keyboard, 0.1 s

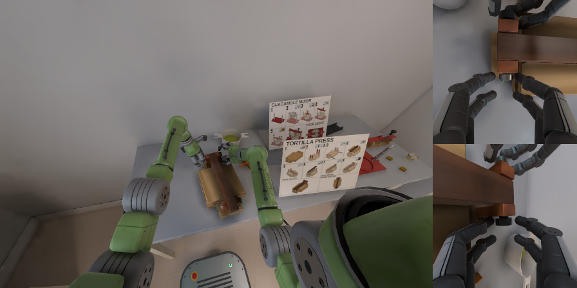R 40 636 512, -51 65 56, -21 -73 65, 34, tips 18 -25 147, 18 25 147, -18 24 146, -18 -24 147. L -85 639 469, 33 94 -1, 31 -12 -94, 32, tips 19 24 147, 18 -24 147, -18 -22 146, -18 23 146. Base. Camera 730, 0 74 68, 100 0 0

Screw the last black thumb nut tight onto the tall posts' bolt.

R> i1 x1 L> r1 k1
